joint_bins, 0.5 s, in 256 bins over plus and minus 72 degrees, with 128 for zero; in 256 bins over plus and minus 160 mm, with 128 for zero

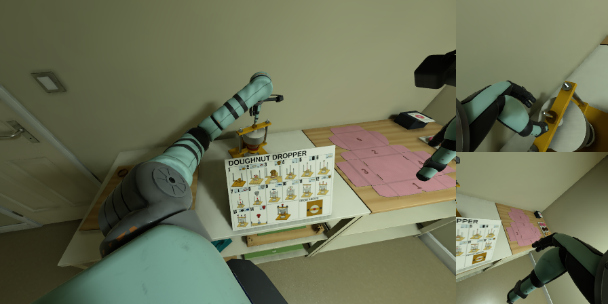R joints 137 46 -92 107 -110 92 -117, 406 10 482, 0 0 -100, 100 0 0, 81, tips 13 -10 103, 18 89 104, 3 90 105. L joints 43 54 -7 85 68 -127 104, 544 498 282, 2 0 -100, -53 -85 -1, 42, tips 13 -12 105, 17 -67 106, 3 -66 105. Torso joints 321. Base. Head 52 41. Camera 73 68 655, 42 59 -69, 79 -61 -4

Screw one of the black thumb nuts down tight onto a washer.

128 128 128 128 128 128 128 255 128 128 128 128 128 128 128 128 128 95 141 149 149 138 131 126 134 128 128 128 128 128 128 128 128 128 128 128 128 128 128 128
